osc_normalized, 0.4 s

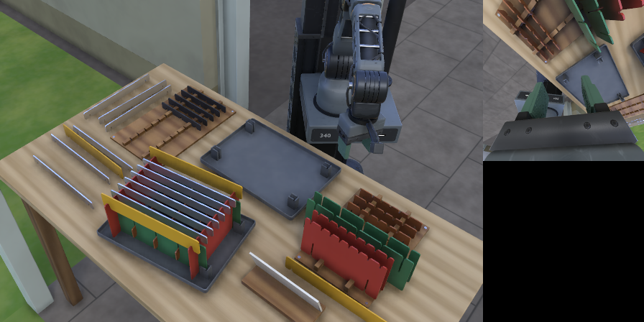R 509 -44 1050, -1 0 -100, 34 -94 0, 57. Base. Camera 1446 -341 1952, -70 1 -71, 1 100 0

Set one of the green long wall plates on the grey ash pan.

[0.394, 0.019, -0.216, 0.001, 0.000, 0.428, 0.23, 0.000, 0.000, 0.000]
